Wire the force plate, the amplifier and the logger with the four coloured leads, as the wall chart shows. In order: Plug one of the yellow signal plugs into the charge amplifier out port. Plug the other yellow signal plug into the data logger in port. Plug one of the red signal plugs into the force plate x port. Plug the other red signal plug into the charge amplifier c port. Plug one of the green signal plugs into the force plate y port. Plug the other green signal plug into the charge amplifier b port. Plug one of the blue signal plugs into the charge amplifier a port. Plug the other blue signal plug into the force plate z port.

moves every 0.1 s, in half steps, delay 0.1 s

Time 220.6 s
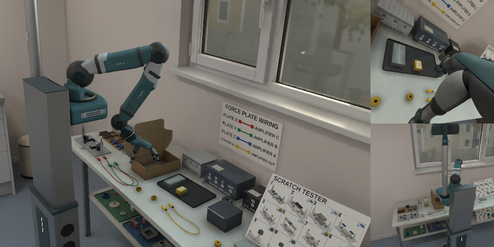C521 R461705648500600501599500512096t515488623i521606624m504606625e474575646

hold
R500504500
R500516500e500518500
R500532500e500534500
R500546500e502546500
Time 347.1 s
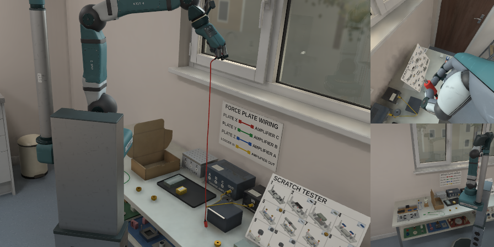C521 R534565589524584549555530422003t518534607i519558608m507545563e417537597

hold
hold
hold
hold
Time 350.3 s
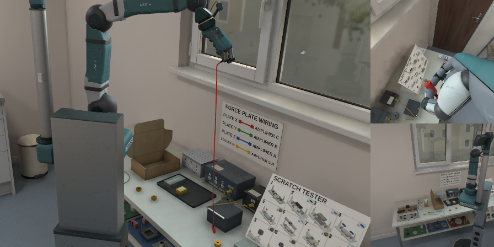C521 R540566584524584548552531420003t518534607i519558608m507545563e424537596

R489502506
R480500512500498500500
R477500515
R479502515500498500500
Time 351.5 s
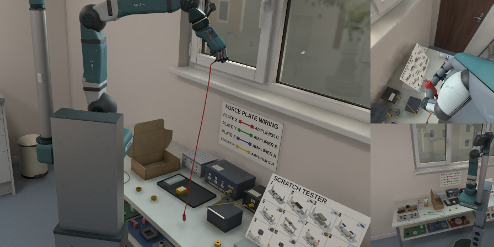C521 R534567588523584549554531422003t518534607i519558608m507545563e418537597

hold
hold
hold
hold
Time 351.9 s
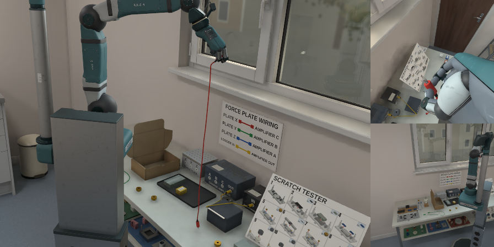C521 R534567588523584549554531422003t518534607i519558608m507545563e418537597

hold
hold
hold
hold
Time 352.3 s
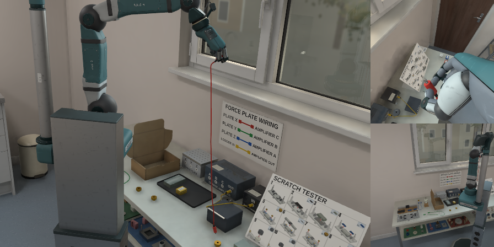C521 R534567588523584549554531422003t518534607i519558608m507545563e418537597

hold
R529508484500502500500
R553514472500504502500
R538518486
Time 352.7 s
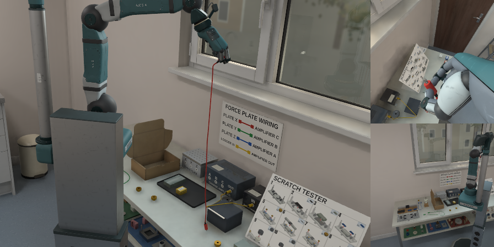C521 R540569585524584549553531421003t518534607i519558608m507545563e424537596

R495520507500498502500t501504498
R444516533500494500500
R416514547500492500500i500496498
R432514537500492502500t500505498
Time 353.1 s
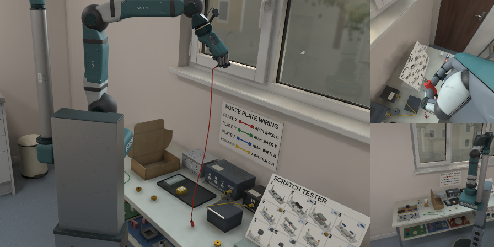C521 R531573591521584550555532423003t519534607i518558608m507545563e414537597

R470516521t500506497i501495498
R516520499501500506500i501494497
R541524489501502506500i501495497
R522532516502496510500t500504498i500496498
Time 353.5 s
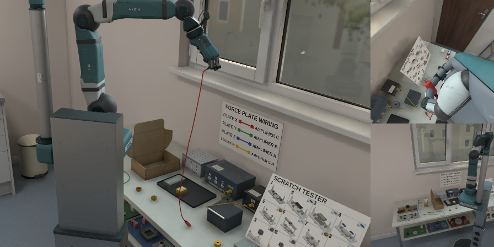C521 R531577592518584550555534423002t519534607i518558608m507545563e415537597

R487538552501486514500i501496498
R462530580502480518500
R454520592502478518500
R459522595502476518500t501505498i501495498
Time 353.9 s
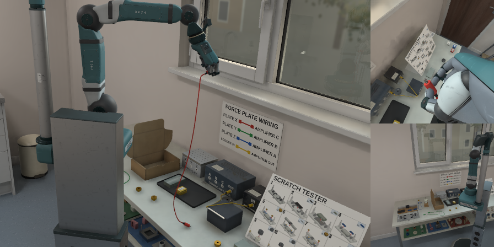C521 R524584607501585552560541431002t519534607i519558608m507545563e415537596

R461528596499474516500t501506497i501494497
R460542592499476515500t501507497i501493497
R463560584500480510500t500508496i501493496
R470578568501484506500t500509496i501492496
